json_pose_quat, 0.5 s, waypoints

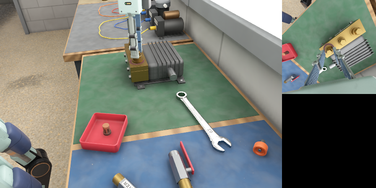R 519 -86 975, 0 -1 -100, 69 72 -1, 34. Base. Camera 200 -681 1275, 39 71 -58, 86 -51 -6
{"arm": {"position": [0.519, -0.086, 0.975], "rotation": [0.000, 0.374, 0.927, -0.003], "gripper": 0.034}, "base": [0.000, 0.000, 0.000]}

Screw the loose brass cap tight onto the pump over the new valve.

{"arm": {"rotation": [-0.001, -0.163, 0.987, -0.001]}}
